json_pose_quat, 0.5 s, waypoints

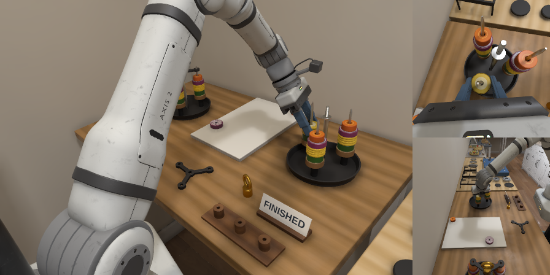R 642 176 956, 23 -44 -87, -88 -47 0, 41. Base. Camera 72 -319 1393, 39 76 -52, 85 -52 -11
{"arm": {"position": [0.642, 0.176, 0.956], "rotation": [0.131, 0.829, -0.498, 0.220], "gripper": 0.041}, "base": [0.000, 0.000, 0.000]}

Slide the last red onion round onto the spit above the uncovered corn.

{"arm": {"position": [0.639, 0.182, 0.964], "gripper": 0.056}}
